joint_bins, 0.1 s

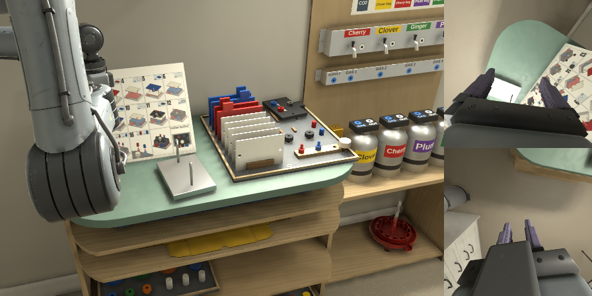R joints -9 38 -68 126 -58 -85 35, 44 -105 191, 0 0 -100, 99 11 0, 30. L joints -47 0 -10 135 4 -90 7, 165 167 232, -4 -13 -99, -6 99 -13, 94. Torso joints 771. Base. Camera -40 -882 735, 41 75 -51, 87 -49 -1

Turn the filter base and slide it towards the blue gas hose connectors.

128 128 128 128 128 128 128 81 128 128 128 128 128 128 128 255 128 137 124 139
